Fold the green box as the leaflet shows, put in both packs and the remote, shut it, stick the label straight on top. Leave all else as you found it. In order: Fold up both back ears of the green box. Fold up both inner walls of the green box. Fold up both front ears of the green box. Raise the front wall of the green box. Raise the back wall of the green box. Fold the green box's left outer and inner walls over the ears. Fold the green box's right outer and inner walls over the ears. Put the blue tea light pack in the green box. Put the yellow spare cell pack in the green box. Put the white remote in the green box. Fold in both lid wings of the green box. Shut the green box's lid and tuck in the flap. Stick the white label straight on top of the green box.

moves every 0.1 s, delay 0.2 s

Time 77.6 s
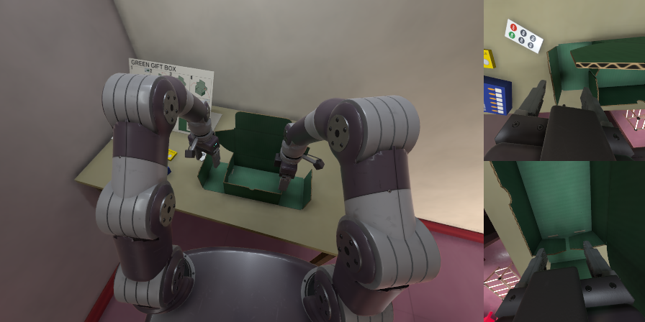C553 R537656347500600499522501598073e543547301 L466652366500600499591500458070e461549316 E506553

L502522499501489503500
hold
hold
hold
hold
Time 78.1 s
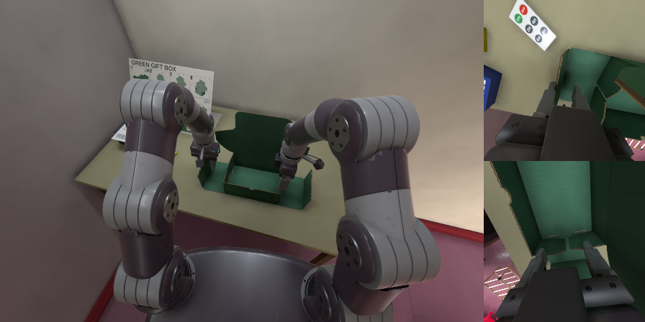C553 R537656347500600499522501598073e543547301 L465661367495600501597505477034e462553321 E506553

hold
L501502498500500500466
L501501498500500502500
L503497498500500504500
L505490498501501506500
L509481497501501506500
L513474496501500506500
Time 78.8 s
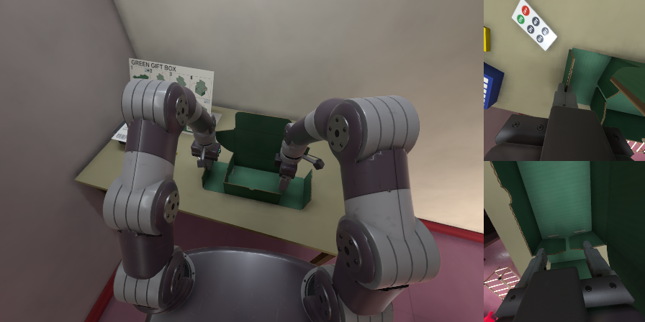C553 R538656347500600499522501598073e544547301 L466660367490599502597510477002e465552319 E506553

L517472495501500504500
L518476495500500500540
L505492498498500491540
L491511502496500483540
R500508498501501500500 L482528504495500479540
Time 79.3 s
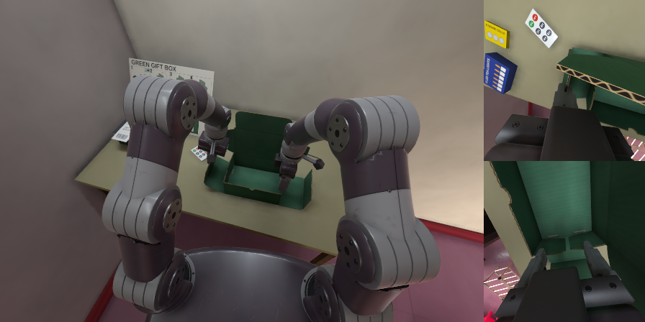C553 R537656347500600499522501598073e543547301 L471649365481598504595519477022e467547313 E506553

L487535503496500479540
L504529498496500480519
L520519495496500480500
L521513495496500480500
L513512496496500480500
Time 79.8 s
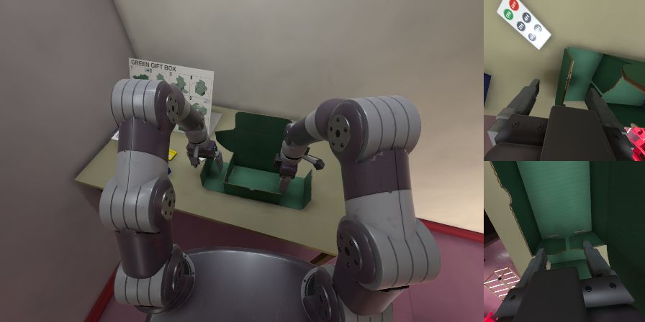C553 R538656347500600499522501598073e544547300 L468662366515599495596484477094e457555323 E506553

L512509496496500480500
L516503496496500481500
L517491496497500487500
L517481495
L520474493
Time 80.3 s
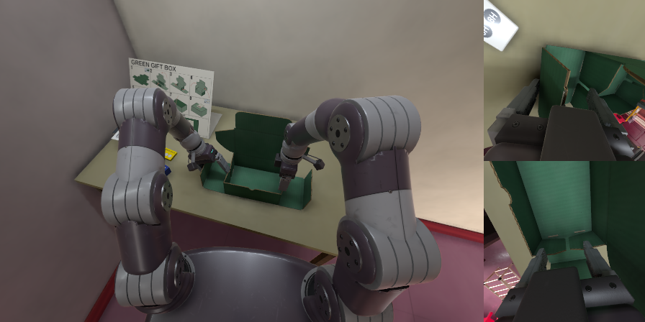C553 R538656347500600499522501597073e544547300 L476667364547588489585452480094e451562328 E506553

L522473490
L523474483499500496500
L522477478498500491500
L521482475497500490500
L519487476497500491486
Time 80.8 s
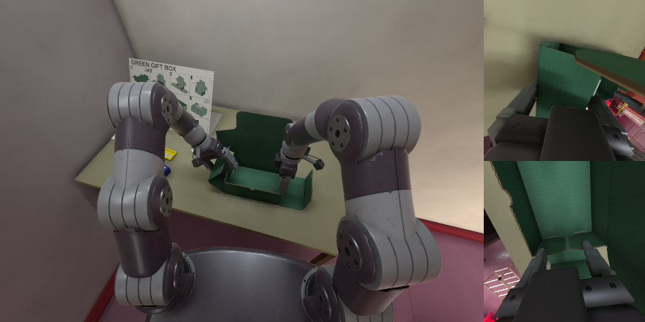C553 R537656347500600499522501597073e543547301 L485654359552585488582447480094e455553320 E506553

L511495482
L502501490500500500487
L498506496501500507500
L500508497502500510500
L500505499502500508500
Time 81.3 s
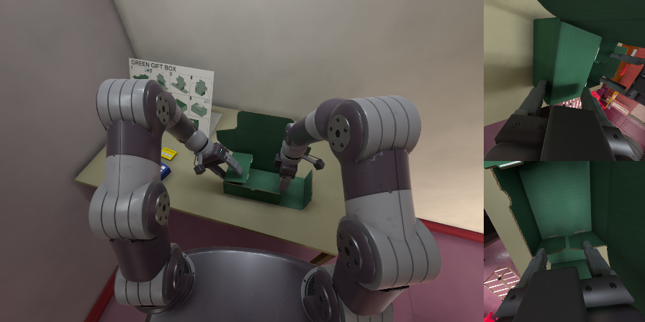C553 R538656347500600499522501598072e544547301 L491651351558580487578441481067e457550316 E506553

hold
L501500500
hold
hold
hold
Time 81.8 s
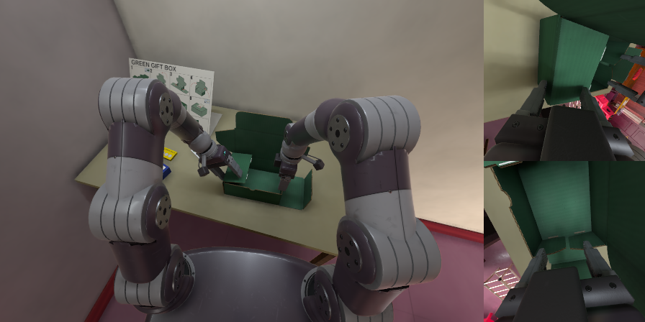C553 R537656347499600500523500597073e544547301 L490653351550586488583448480067e458549315 E506553

L502505499498501508497
L503511499497501515500
L503516499497501520492
L502518499497502520483
L500519499496502519500
L499518499496502518484
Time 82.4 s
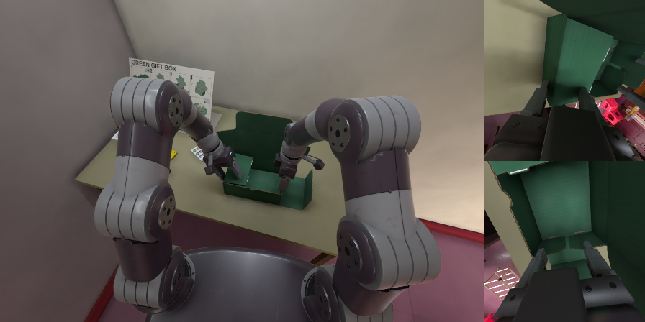C553 R538656347500600499523501597073e544547301 L490657351530594485592467481050e466550317 E506553

L495516499495503518500
L495514499493504517490
L492509500492503513500
L492508500492501508490
L491506500494500504490
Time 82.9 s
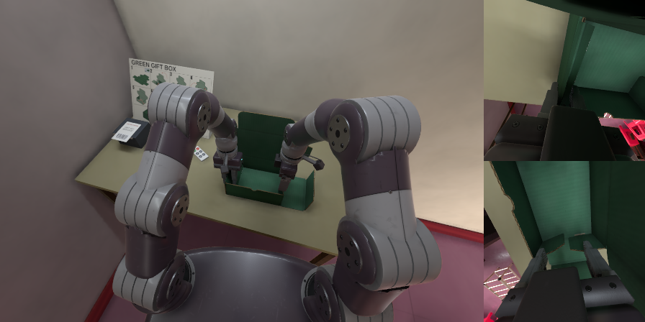C553 R537656347500600500522500597073e543547301 L488663351498597475597496477024e474557323 E506553

L491504500497500502490
L492503500500500501492
L494503500500500501493
L495503500500500501493
L496503500500500501493
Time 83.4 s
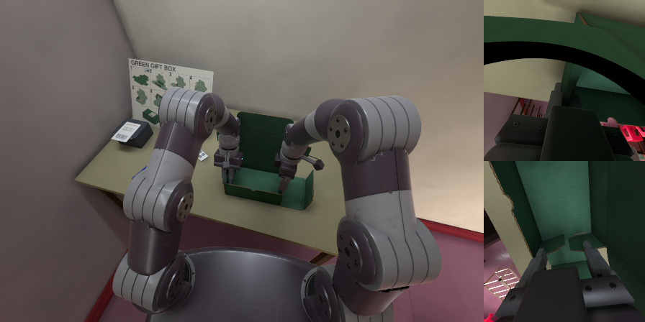C553 R537656347499600500523500597073e543547301 L485664351494595469597498477013e474560325 E506553

hold
L496503500500500501500
hold
hold
hold
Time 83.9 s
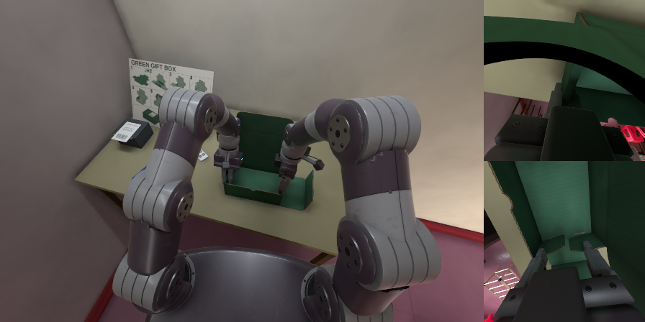C553 R537656347499600500523500597073e543547301 L485664351493595469597499477013e474560325 E506553

hold
hold
hold
L497508500499500502507
L498514501498500505500
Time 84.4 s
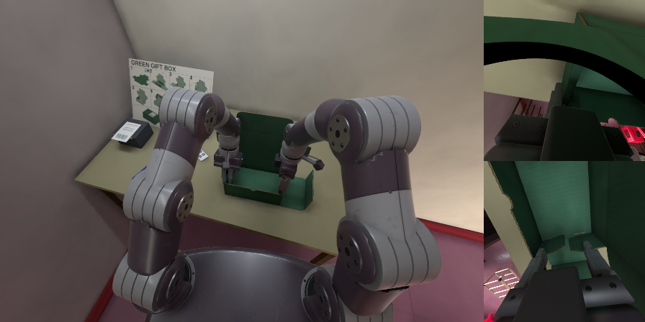C553 R537656347499600500523500597073e543547301 L485664351493595469597499477013e474560325 E506553

R500508500 L498520501498500506507
L497522500498500506507
L497520499498500505507
L497518499498500505507
L497515499498500505507
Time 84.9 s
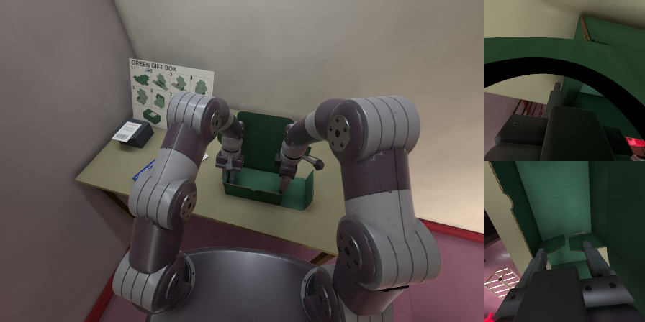C553 R537656347500600500523500597073e543547301 L485670352487594468597505477016e477565328 E506553

L497515498
L497515497495499504500
L497516497494499504507
L497516497
L497517497
